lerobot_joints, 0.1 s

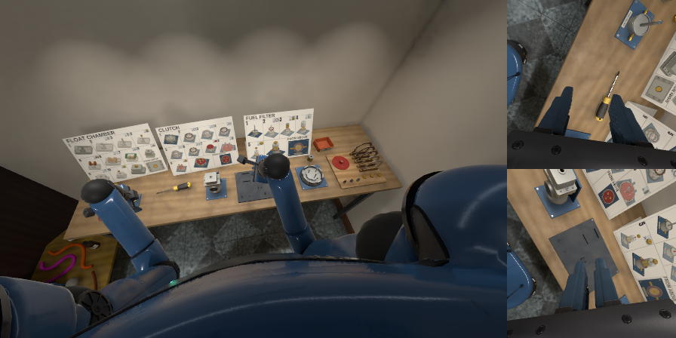R joints -17 0 137 0 -106 124, 457 -100 322, 50 16 -85, 84 -33 43, 14. L joints 28 7 117 0 -109 -103, 454 413 244, 24 12 -96, 93 25 26, 50. Torso joints 842. Base. Camera 96 -18 914, 53 -11 -84, -21 -98 0
{"right_j1.pos": -17.1, "right_j2.pos": 0.0, "right_j3.pos": 137.4, "right_j4.pos": 0.3, "right_j5.pos": -105.9, "right_j6.pos": 124.1, "right_grip.pos": 15, "left_j1.pos": 28.1, "left_j2.pos": 7.3, "left_j3.pos": 116.7, "left_j4.pos": 0.3, "left_j5.pos": -108.8, "left_j6.pos": -102.6, "left_grip.pos": 54, "t1.pos": 842.0, "forward.pos": 0.0, "left.pos": 0.0, "turn_left.pos": 0.0}

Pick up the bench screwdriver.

{"right_j1.pos": -16.9, "right_j2.pos": 0.0, "right_j3.pos": 137.4, "right_j4.pos": 0.4, "right_j5.pos": -105.9, "right_j6.pos": 124.0, "right_grip.pos": 15, "left_j1.pos": 28.0, "left_j2.pos": 7.3, "left_j3.pos": 116.7, "left_j4.pos": 0.2, "left_j5.pos": -108.8, "left_j6.pos": -102.5, "left_grip.pos": 54, "t1.pos": 841.9, "forward.pos": 6.5, "left.pos": 15.4, "turn_left.pos": -5.3}
